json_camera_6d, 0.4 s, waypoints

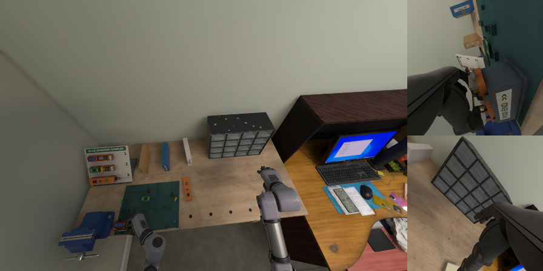R 309 240 696, 21 52 83, -7 -84 54, 96, tips 15 -12 123, 26 105 124, 5 106 125, -16 106 122, -40 102 103. L -401 458 709, -95 22 22, 9 87 -48, 13, tips 15 -26 108, 22 -64 110, 5 -45 63, -12 -43 56, -28 -40 51. Base. Camera 1804, 0 -62 -79
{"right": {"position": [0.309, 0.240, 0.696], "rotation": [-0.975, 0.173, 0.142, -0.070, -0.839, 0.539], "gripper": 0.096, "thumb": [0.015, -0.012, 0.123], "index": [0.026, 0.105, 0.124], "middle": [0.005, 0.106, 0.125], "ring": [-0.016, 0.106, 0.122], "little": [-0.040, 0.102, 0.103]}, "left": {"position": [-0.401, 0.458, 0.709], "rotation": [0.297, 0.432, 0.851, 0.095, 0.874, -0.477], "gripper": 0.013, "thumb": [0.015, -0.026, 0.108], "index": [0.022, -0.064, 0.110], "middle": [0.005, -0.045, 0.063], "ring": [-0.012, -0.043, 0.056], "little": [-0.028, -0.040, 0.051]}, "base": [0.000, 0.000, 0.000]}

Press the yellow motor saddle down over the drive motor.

{"right": {"position": [0.309, 0.239, 0.696], "rotation": [-0.975, 0.173, 0.142, -0.070, -0.839, 0.539], "gripper": 0.096, "thumb": [0.015, -0.012, 0.123], "index": [0.026, 0.105, 0.124], "middle": [0.005, 0.106, 0.125], "ring": [-0.016, 0.106, 0.122], "little": [-0.040, 0.102, 0.103]}, "left": {"position": [-0.401, 0.459, 0.713], "rotation": [0.181, 0.525, 0.832, 0.079, 0.835, -0.544], "gripper": 0.000, "thumb": [0.017, -0.043, 0.102], "index": [0.021, -0.048, 0.101], "middle": [0.005, -0.045, 0.063], "ring": [-0.012, -0.043, 0.056], "little": [-0.027, -0.040, 0.051]}, "base": [0.000, 0.000, 0.000]}
